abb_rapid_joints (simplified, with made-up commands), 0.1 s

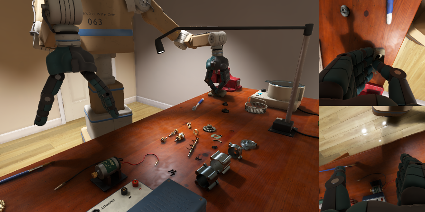R joints 52 14 58 16 -108 -82, 661 -241 888, 0 0 -100, 0 100 0, 156, tips 0 -96 181, 43 93 184, 14 93 184, -14 93 184, -43 93 184. L joints 4 53 96 50 -92 39, 423 532 808, 7 5 -100, -83 -55 -8, 0, tips 0 15 181, 43 -8 184, 14 -8 184, -14 -8 184, -43 -8 184. Torso joints 528. Camera 1247 -300 1094, -83 46 -33, 48 87 0
T_ROB_R: MoveAbsJ [52.4,14.1,57.7,16.0,-107.7,-82.2], v10, fine, tool0;
T_ROB_R: g_MoveTo 156.4;
T_ROB_R: Set_thumb [0.0,-95.8,180.6];
T_ROB_R: Set_index [42.7,92.9,183.7];
T_ROB_R: Set_middle [14.2,92.9,183.7];
T_ROB_R: Set_ring [-14.2,92.9,183.7];
T_ROB_R: Set_little [-42.7,92.9,183.7];
T_ROB_L: MoveAbsJ [3.5,53.4,95.9,50.5,-92.0,39.3], v10, fine, tool0;
T_ROB_L: g_MoveTo 0.0;
T_ROB_L: Set_thumb [0.0,14.7,181.2];
T_ROB_L: Set_index [42.7,-8.2,183.9];
T_ROB_L: Set_middle [14.2,-8.2,184.0];
T_ROB_L: Set_ring [-14.2,-8.2,184.0];
T_ROB_L: Set_little [-42.7,-8.1,183.9];
Set_torso [527.5];

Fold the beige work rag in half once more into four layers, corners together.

T_ROB_R: MoveAbsJ [52.4,14.1,57.6,16.0,-107.6,-82.3], v10, fine, tool0;
T_ROB_L: MoveAbsJ [3.8,53.5,95.8,50.7,-92.1,39.2], v20, fine, tool0;
T_ROB_L: Set_thumb [0.0,-10.2,168.8];
T_ROB_L: Set_index [42.7,1.5,179.5];
T_ROB_L: Set_middle [14.2,1.5,179.5];
T_ROB_L: Set_ring [-14.2,1.5,179.5];
T_ROB_L: Set_little [-42.7,1.5,179.5];
